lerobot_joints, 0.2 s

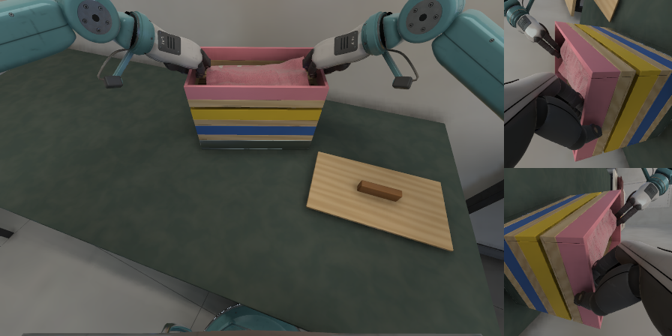R joints 85 41 -59 89 82 -56 -63, 665 -158 186, 65 0 -76, 0 100 0, 1, tips 15 38 124, 21 54 125, 6 55 126. L joints 107 43 -92 89 97 -39 -60, 665 139 185, 64 0 -77, 0 100 0, 1, tips 15 -38 124, 20 -54 125, 5 -54 125. Torso joints 208. Base. Head 0 55. Camera 184 0 470, 57 0 -82, 0 -100 0
{"right_j1.pos": 84.6, "right_j2.pos": 41.3, "right_j3.pos": -58.9, "right_j4.pos": 89.4, "right_j5.pos": 82.5, "right_j6.pos": -56.2, "right_j7.pos": -62.7, "right_grip.pos": 1, "right_thumb_x.pos": 15.0, "right_thumb_y.pos": 38.3, "right_thumb_z.pos": 124.1, "right_index_x.pos": 20.6, "right_index_y.pos": 54.2, "right_index_z.pos": 125.1, "right_middle_x.pos": 5.7, "right_middle_y.pos": 54.5, "right_middle_z.pos": 125.7, "left_j1.pos": 106.6, "left_j2.pos": 42.8, "left_j3.pos": -92.2, "left_j4.pos": 89.2, "left_j5.pos": 97.1, "left_j6.pos": -38.5, "left_j7.pos": -59.7, "left_grip.pos": 1, "left_thumb_x.pos": 15.1, "left_thumb_y.pos": -37.5, "left_thumb_z.pos": 123.5, "left_index_x.pos": 20.4, "left_index_y.pos": -53.6, "left_index_z.pos": 125.0, "left_middle_x.pos": 4.8, "left_middle_y.pos": -54.0, "left_middle_z.pos": 125.0, "t1.pos": 207.9, "forward.pos": 0.0, "left.pos": 0.0, "turn_left.pos": 0.0, "pan.pos": 0.1, "tilt.pos": 54.9}

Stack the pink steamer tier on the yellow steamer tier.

{"right_j1.pos": 84.3, "right_j2.pos": 41.3, "right_j3.pos": -59.0, "right_j4.pos": 89.4, "right_j5.pos": 82.4, "right_j6.pos": -56.0, "right_j7.pos": -62.9, "right_grip.pos": 0, "right_thumb_x.pos": 13.1, "right_thumb_y.pos": 63.4, "right_thumb_z.pos": 113.0, "right_index_x.pos": 19.3, "right_index_y.pos": 38.6, "right_index_z.pos": 117.9, "right_middle_x.pos": 5.2, "right_middle_y.pos": 43.7, "right_middle_z.pos": 120.0, "left_j1.pos": 106.3, "left_j2.pos": 42.9, "left_j3.pos": -92.3, "left_j4.pos": 89.3, "left_j5.pos": 96.6, "left_j6.pos": -38.1, "left_j7.pos": -59.6, "left_grip.pos": 0, "left_thumb_x.pos": 17.0, "left_thumb_y.pos": -58.7, "left_thumb_z.pos": 114.5, "left_index_x.pos": 19.7, "left_index_y.pos": -38.1, "left_index_z.pos": 118.0, "left_middle_x.pos": 5.0, "left_middle_y.pos": -43.2, "left_middle_z.pos": 119.2, "t1.pos": 208.0, "forward.pos": -0.1, "left.pos": 0.1, "turn_left.pos": 0.0, "pan.pos": 0.0, "tilt.pos": 54.9}
